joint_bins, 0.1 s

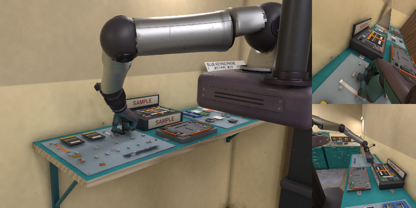R joints -55 96 -63 83 58 36 85, 611 34 2, 27 7 -96, 7 -100 -5, 7, tips 17 31 107, 18 62 109, 7 44 74, -10 40 66, -22 39 59. Torso joints 828. Base. Camera -255 677 355, 70 -68 -21, -69 -72 3

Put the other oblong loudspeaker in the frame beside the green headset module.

128 128 128 128 128 128 128 18 128 130 127 128 127 127 128 128 126 128 128 126 128 128 128 128 128 128 128
